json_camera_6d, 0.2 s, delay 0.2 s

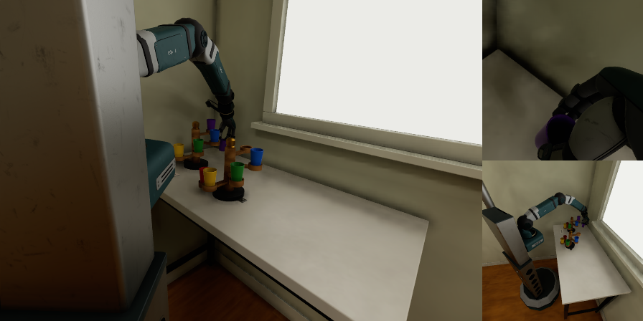R -89 -97 1116, -37 90 25, 59 1 81, 34, tips 15 21 124, 21 68 125, 4 71 125. Base. Camera 367, 6 -94 -33
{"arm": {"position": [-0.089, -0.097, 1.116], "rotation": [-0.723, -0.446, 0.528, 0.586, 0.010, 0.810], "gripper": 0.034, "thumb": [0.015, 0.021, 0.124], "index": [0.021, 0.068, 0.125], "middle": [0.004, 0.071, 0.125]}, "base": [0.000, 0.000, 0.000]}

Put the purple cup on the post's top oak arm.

{"arm": {"position": [-0.060, -0.118, 1.025], "rotation": [-0.675, -0.460, 0.578, 0.637, 0.032, 0.770], "gripper": 0.018, "thumb": [0.015, 0.030, 0.123], "index": [0.021, 0.063, 0.124], "middle": [0.004, 0.067, 0.124]}, "base": [0.000, 0.000, 0.000]}
